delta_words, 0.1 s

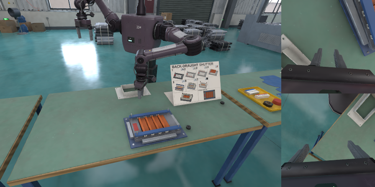R -394 236 1104, 0 100 0, 87 0 -50, 110. L 16 558 842, 0 100 0, -38 0 -93, 33. Base. Camera 1449, 2 54 84, 100 -3 0

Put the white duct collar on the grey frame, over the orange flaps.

R left 1 down 1 tipaway 0 L left 29 away 34 cw 10 B500500500
